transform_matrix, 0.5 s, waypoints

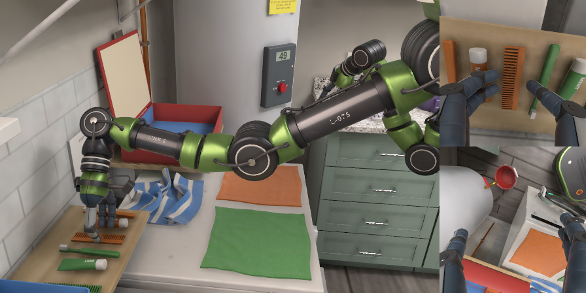R 483 -213 193, 21 1 -98, -87 47 -18, 126, tips 0 -75 146, 12 74 147, -12 74 147. L 601 619 81, 1 0 -100, -62 79 0, 38, tips 0 28 145, 12 -27 146, -12 -27 146. Base. Camera -85 963 628, 62 -67 -42, -73 -68 1
right matrix: -0.455 -0.866 0.208 0.483 -0.884 0.467 0.012 -0.213 -0.108 -0.179 -0.978 0.193; gripper: 0.126; thumb: 0.000 -0.075 0.146; index: 0.012 0.074 0.147; middle: -0.012 0.074 0.147
left matrix: -0.786 -0.618 0.005 0.601 -0.618 0.786 0.000 0.619 -0.004 -0.004 -1.000 0.081; gripper: 0.038; thumb: 0.000 0.028 0.145; index: 0.012 -0.027 0.146; middle: -0.012 -0.027 0.146
base: 0.000 0.000 0.000

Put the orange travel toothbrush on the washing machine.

left matrix: -0.786 -0.619 0.006 0.601 -0.619 0.786 0.000 0.618 -0.005 -0.003 -1.000 0.063; index: 0.012 -0.026 0.146
